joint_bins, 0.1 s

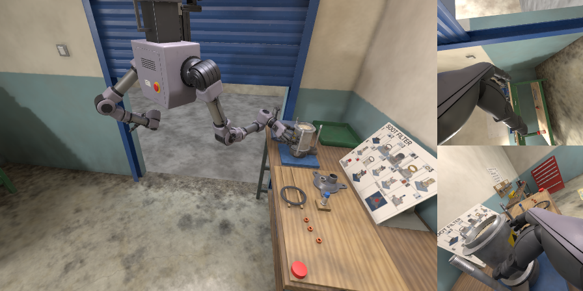R joints 16 1 71 -75 -94 171, 492 -464 993, 51 -80 -32, -83 -55 3, 96, tips 16 -11 123, 25 100 126, 5 100 127, -15 98 123, -38 94 107. L joints -57 12 115 -43 -111 73, -87 463 889, -83 26 -49, -21 -96 -16, 96, tips 15 12 123, 26 -105 124, 5 -106 125, -16 -106 122, -40 -102 103. Torso joints 518. Base. Camera -495 -860 1543, 58 60 -54, 72 -69 1

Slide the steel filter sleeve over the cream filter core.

125 124 133 124 127 126 253 127 128 129 128 130 128 128 130 128 128 130 128 128 129 128 128 128 128 128 128 128 255 128 128 128 128 128 128 128 128 128 128 128 128 128 128 128 128 128 128 128
